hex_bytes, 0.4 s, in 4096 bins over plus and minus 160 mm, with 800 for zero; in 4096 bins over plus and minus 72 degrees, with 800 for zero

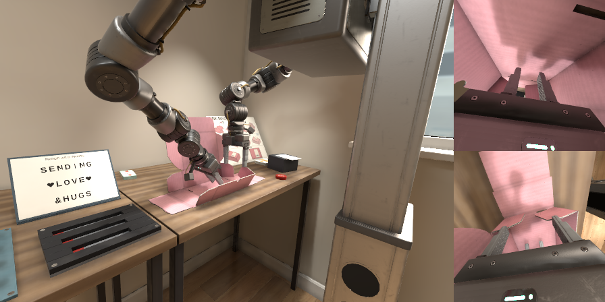R 46 212 861, 4 100 -4, 75 -5 -66, 90. L -27 270 786, 44 77 47, -73 -1 69, 35. Base. Camera 299, 1 19 98, 100 -5 0

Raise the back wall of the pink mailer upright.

8007B68418C67FC8028E3A6A7B652D6F17E1842FFF800800800
